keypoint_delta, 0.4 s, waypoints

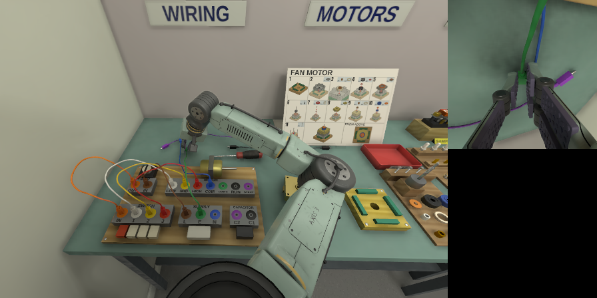R -148 476 515, -37 89 28, -93 -35 -15, 10. Base. Camera 505, 0 69 73, 100 0 0

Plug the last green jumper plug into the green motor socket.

R506389512518513444535523452 B500500500
